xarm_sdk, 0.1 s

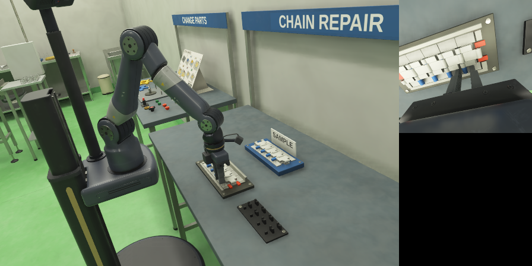R 350 -297 31, 1 -1 -100, 0 -100 1, 22. Base. Camera 58 -1118 614, 26 87 -41, 92 -35 -15
arm.set_servo_cartesian([349.9, -297.2, 30.7, 179.7, -0.3, 0.1])
arm.set_gripper_position(168)
base.move(0.0, 0.0, 0.0)

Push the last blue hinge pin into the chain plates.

arm.set_servo_cartesian([349.5, -297.5, 40.2, 179.7, -0.4, 0.1])
base.move(-0.1, 0.2, 0.0)
